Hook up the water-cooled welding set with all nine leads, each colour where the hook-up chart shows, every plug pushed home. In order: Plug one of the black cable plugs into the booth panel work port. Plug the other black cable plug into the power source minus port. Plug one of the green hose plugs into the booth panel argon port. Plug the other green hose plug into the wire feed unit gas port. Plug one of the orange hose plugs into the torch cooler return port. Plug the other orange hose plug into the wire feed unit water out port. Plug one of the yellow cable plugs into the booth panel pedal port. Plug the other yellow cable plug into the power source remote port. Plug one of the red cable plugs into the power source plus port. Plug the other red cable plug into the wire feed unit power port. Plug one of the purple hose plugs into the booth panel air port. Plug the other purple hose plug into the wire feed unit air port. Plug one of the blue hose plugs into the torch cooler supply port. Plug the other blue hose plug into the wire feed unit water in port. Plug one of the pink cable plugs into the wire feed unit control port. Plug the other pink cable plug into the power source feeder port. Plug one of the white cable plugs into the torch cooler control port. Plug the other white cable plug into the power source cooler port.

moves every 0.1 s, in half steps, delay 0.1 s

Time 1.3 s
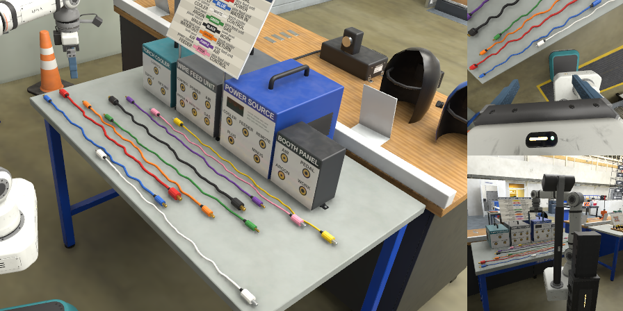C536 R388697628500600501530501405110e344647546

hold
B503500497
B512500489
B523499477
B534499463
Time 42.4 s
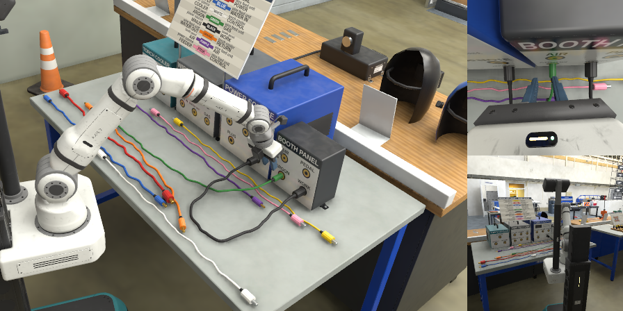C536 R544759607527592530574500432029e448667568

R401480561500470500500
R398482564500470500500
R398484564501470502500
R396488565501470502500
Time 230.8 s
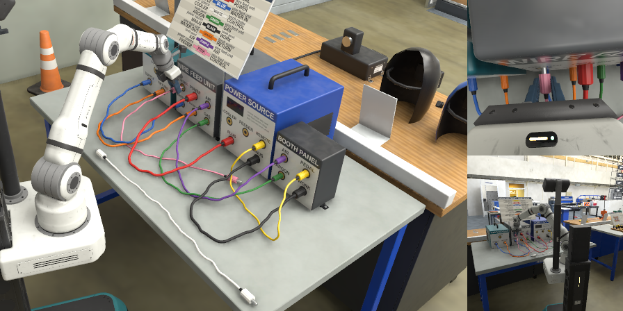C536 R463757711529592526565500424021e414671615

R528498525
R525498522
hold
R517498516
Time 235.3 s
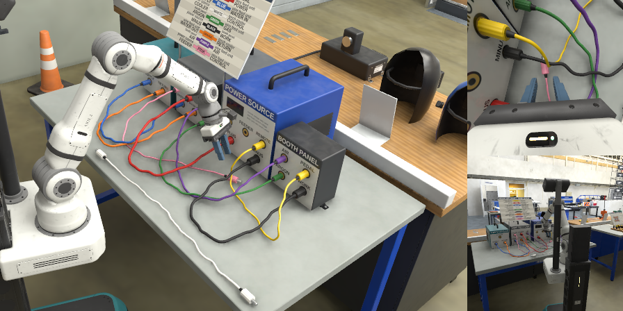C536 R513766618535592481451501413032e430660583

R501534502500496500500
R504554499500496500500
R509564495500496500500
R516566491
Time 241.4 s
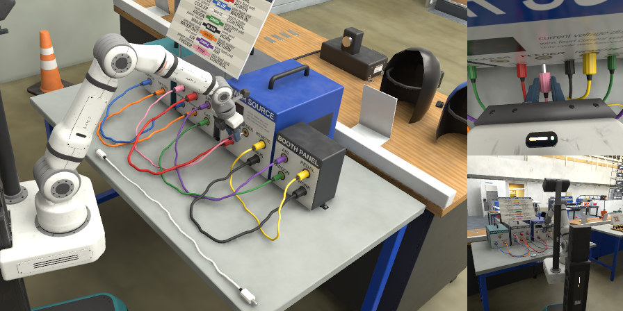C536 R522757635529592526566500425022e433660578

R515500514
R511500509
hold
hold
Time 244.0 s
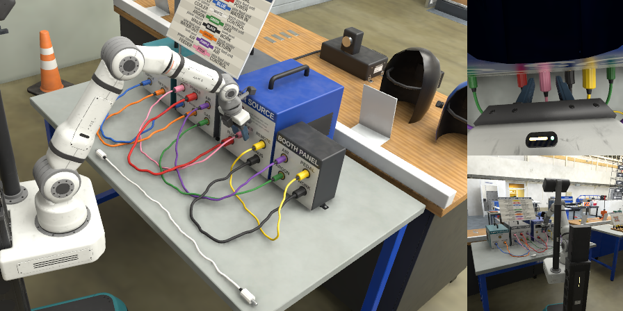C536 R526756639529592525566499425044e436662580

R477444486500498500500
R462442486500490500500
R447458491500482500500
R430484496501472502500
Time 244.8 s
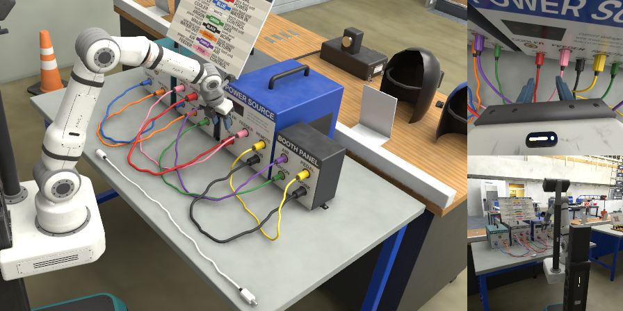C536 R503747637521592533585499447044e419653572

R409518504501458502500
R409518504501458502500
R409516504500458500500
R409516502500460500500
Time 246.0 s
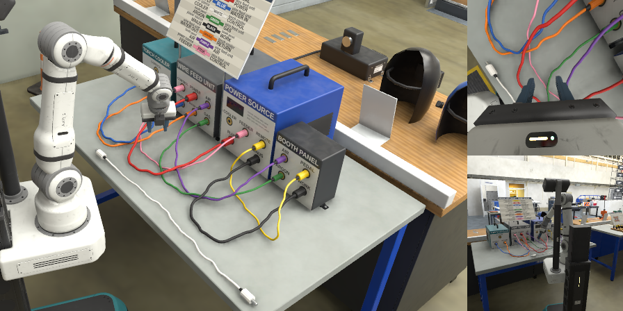C536 R448757639489592538595498531044e401648564

R408516501501458502500
R408516501501458502500
R408516499501458502500
R410516500500458500500
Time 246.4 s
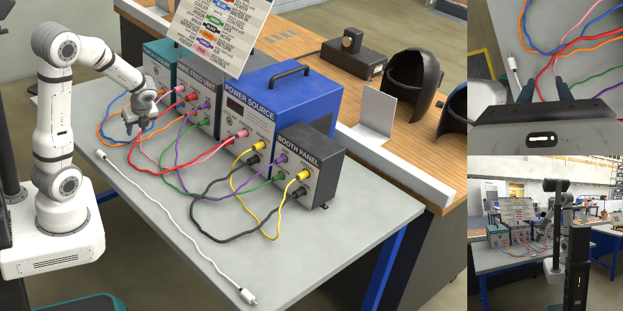C536 R429761639478592533582499557044e397647563

R410516500500460500500
R412516499501460502500
R416516498501462502500
R430514498501468502500
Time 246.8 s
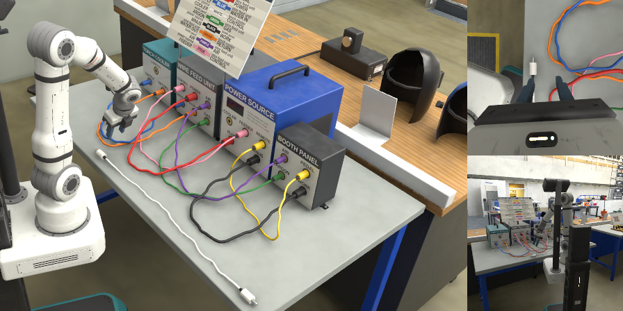C536 R409765639469592524560499580044e396647564

R449510499500478500500
R473504500501486502500
R488502502
R496500501
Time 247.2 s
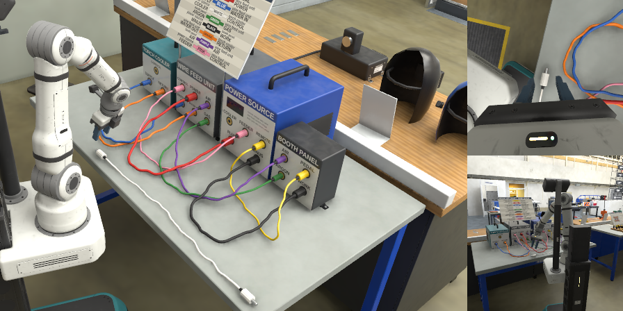C536 R402766639466592521550499587044e395648565

R498500501500500500500
hold
hold
R500512500500496500500
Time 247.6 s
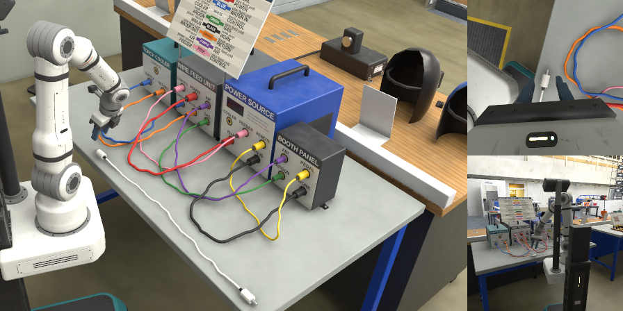C536 R401766639466592521550499587044e395648565

R499528498500494500500
R498546499500492500500
R498556499500492500500
R498562499
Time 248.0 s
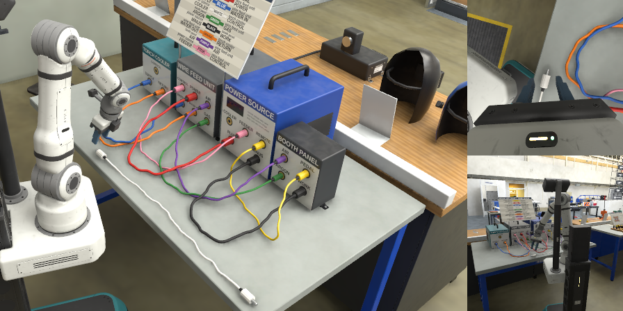C536 R401773639465592519546499589044e398649573

R500560500
R500554500
R500544500
R500532500
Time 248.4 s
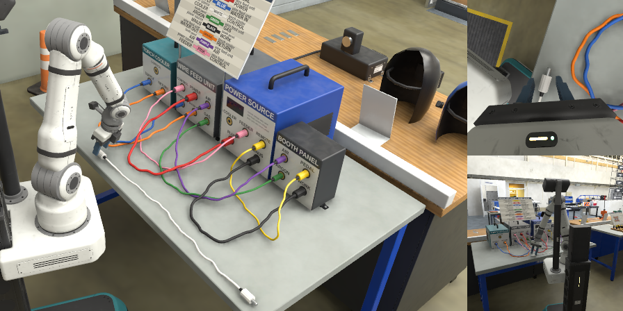C536 R401785639465592519545499589044e403652583

R500520500502500499500
R500510500
hold
hold
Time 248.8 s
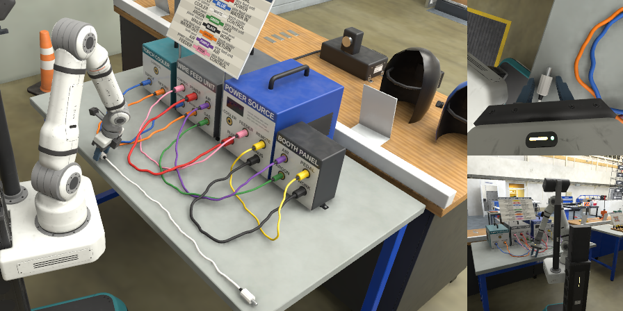C536 R401788639465592519545498589043e404653586

R500502500500500500460
R500502500500500500460
R502502501500500500460
R504502505501500498468
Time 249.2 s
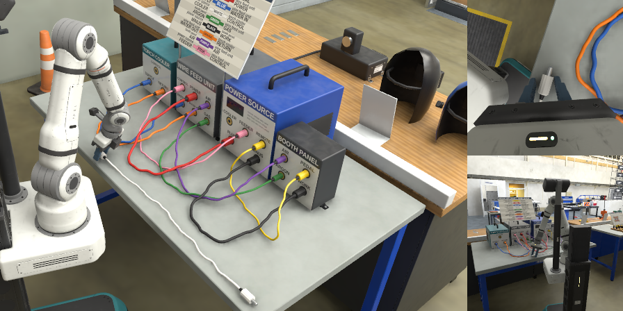C536 R401788638464592519545499590029e404653586

R501502504501500498500
hold
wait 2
R499500502
R497490503
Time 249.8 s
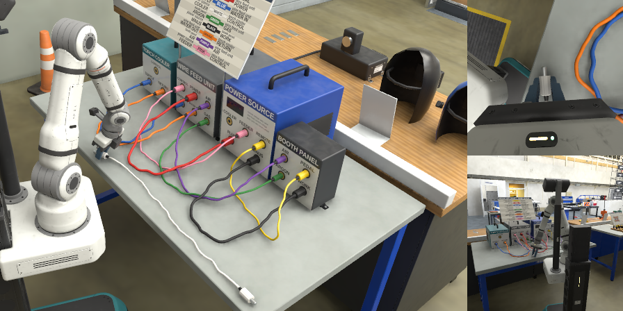C536 R401788639465592519544498590021e404653586

R495474506
R490448509
R484432517500502500500
R476434537500508500500
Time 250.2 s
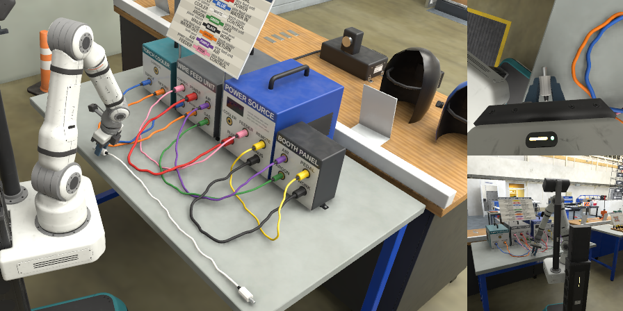C536 R400781640465592519545498589021e400650578

R467448558499516502500
R455470580499524502500
R449486595501530502500
R445492602500532500500
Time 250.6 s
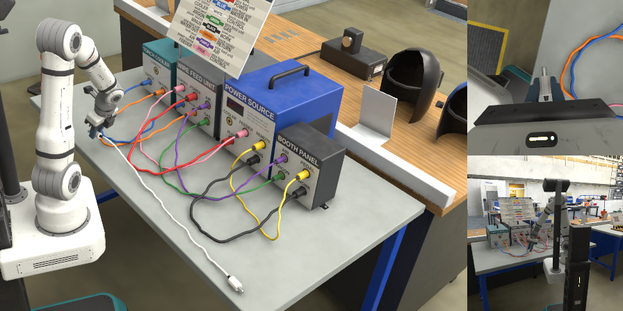C536 R392772653467592523556499583021e396650579

R446492604500534500500
R444492605501534502500
R444494605502534501500
R446494604502534499500
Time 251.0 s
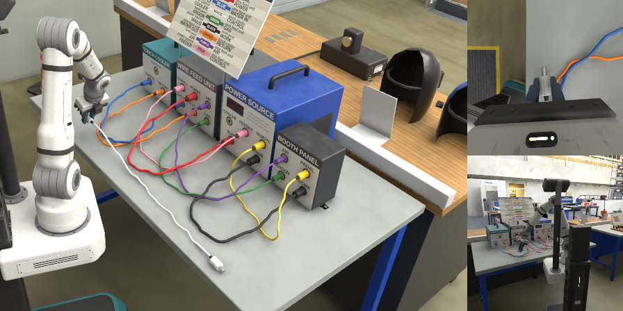C536 R381771674473592529573500568021e392654590

R448494604502534499500
R448494604500534500500
R448494604501534502500
R448494604500534500500
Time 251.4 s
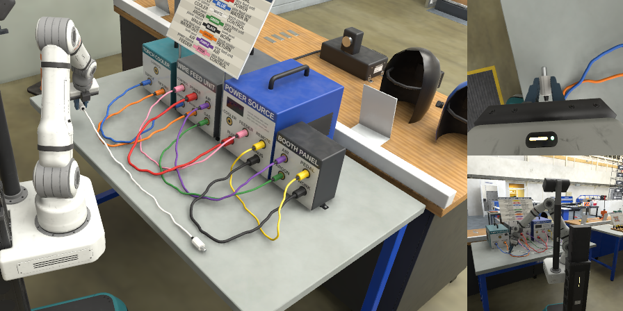C536 R369769697482592535589500546021e386660602

R451492600502534499500
R463492593502536499500
R485490582502536501500
R518488561501538502500
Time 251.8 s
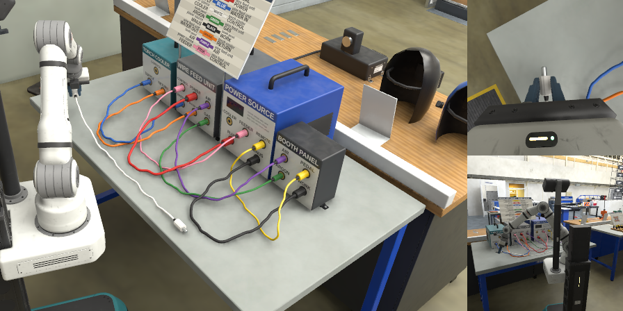C536 R361768714490592538596500526021e380668614

R553484543500540500500
R576482529500540500500
R582482523502540499500
R585482520500540500500
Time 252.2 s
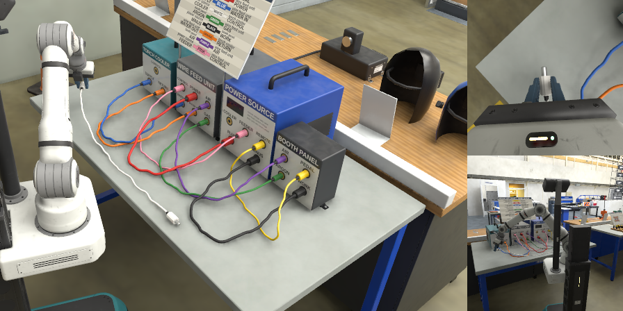C536 R372765723500592540600501499021e383670617

R585482520500540500500
R586482522499540498500
R585482520499540498500
R584482521500540500500
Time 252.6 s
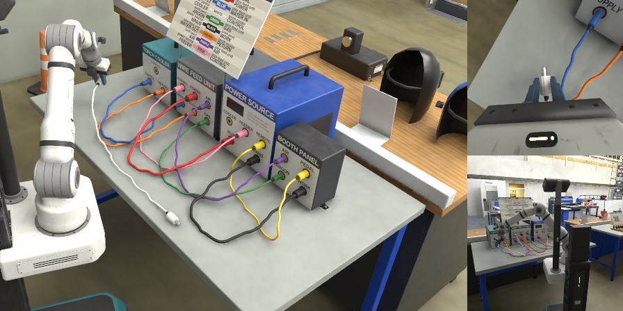C536 R391761728512592537595500468021e387672619

R585480520500540500500
R585482518500540500500
R583482519499540498500
R583482519501538498500
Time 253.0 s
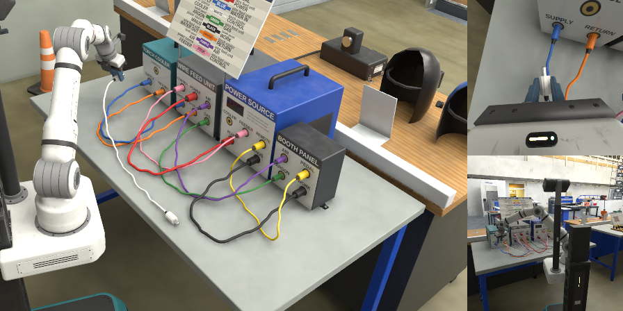C536 R407758731520592533584501446021e393676624

R582484521502538499500
R575490521500532500500
R563498523500524500500
R544506520500514500500
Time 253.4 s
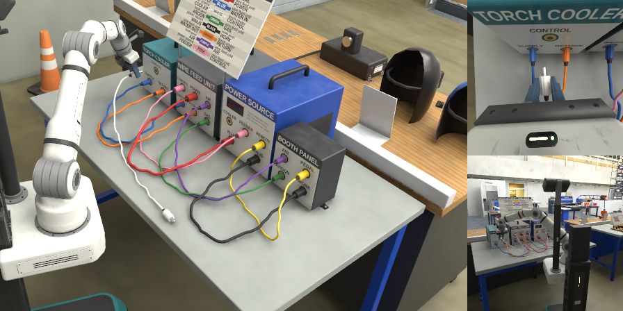C536 R424755736528592527567501426021e398682629

R526508515
R511504507
hold
hold
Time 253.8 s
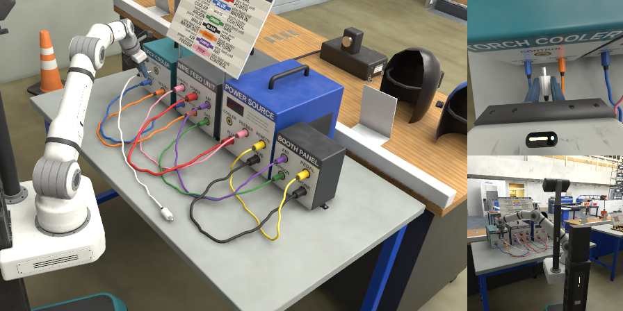C536 R427757738529592526565501424021e399685632

hold
R509500508497500503500
R515500514493500506500
R517500516493500506500
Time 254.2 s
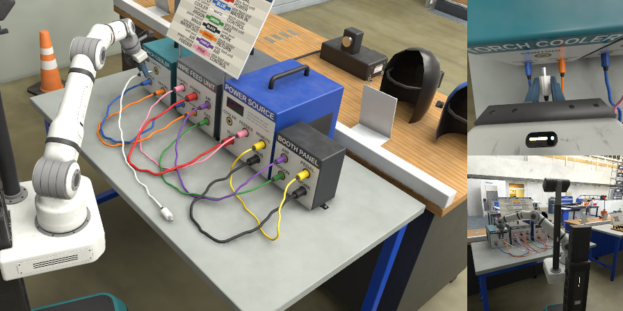C536 R429756739527593524565501424021e401688634

R514500512
R514498512
R516500512
R511500509
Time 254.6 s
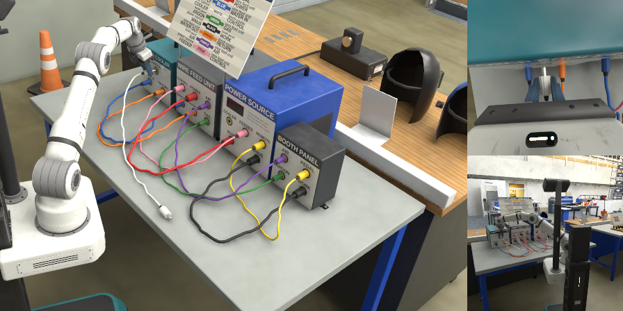C536 R432757742526594523566500425021e403693637

hold
hold
R512498511
R525498520502500499500
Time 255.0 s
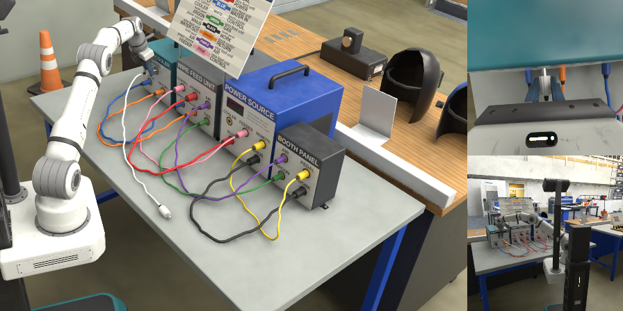C536 R433757743526594523566500425021e403695638

R528498523
R531498526505500496500
R531500528
R527500521
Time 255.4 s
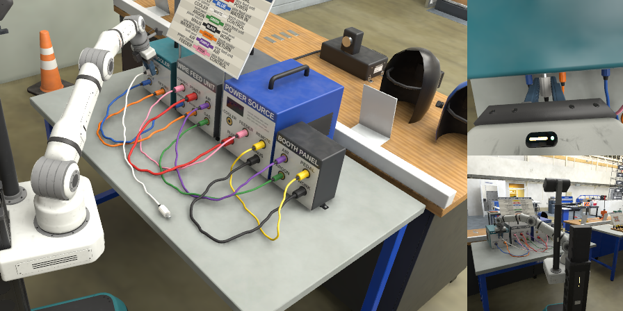C536 R434757744525595521565500424022e405699640

R514500512
R505500503
R502500501
hold
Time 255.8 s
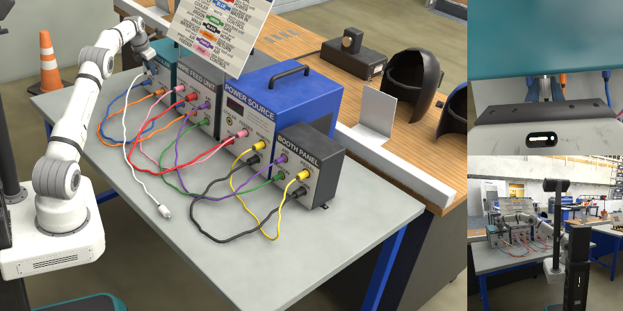C536 R434757744526593524566501424021e404696638

R502498501
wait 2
R505498503
R506498505
hold
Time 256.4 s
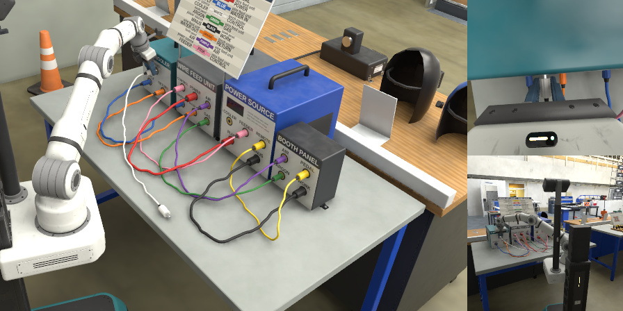C536 R434757744526594524566501424021e404696638

hold
R506500507502500499510
R506500505502500499509
hold
R506500505
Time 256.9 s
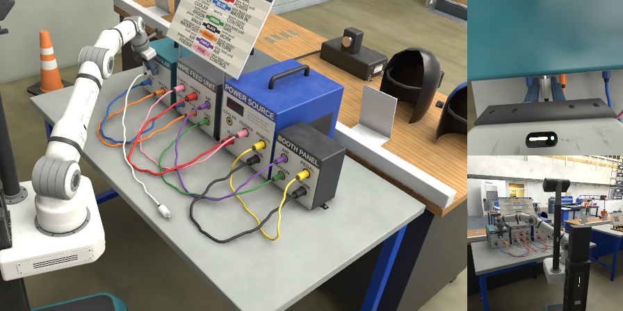C536 R435757744526593524565501424031e404697639

hold
R497498497501500498500
R494500493
R489500491503500497500
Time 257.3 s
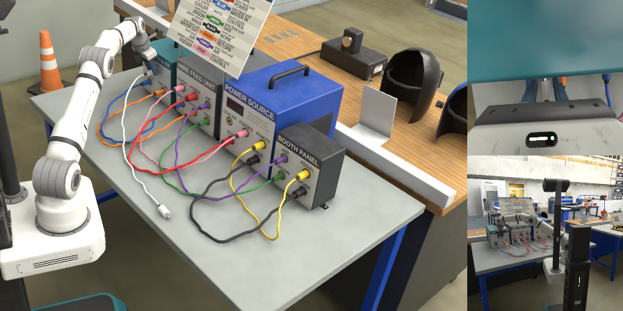C536 R434757744527593525565501424030e404695638

R486500489503500495500
R488500489
R491498492501500498500
hold
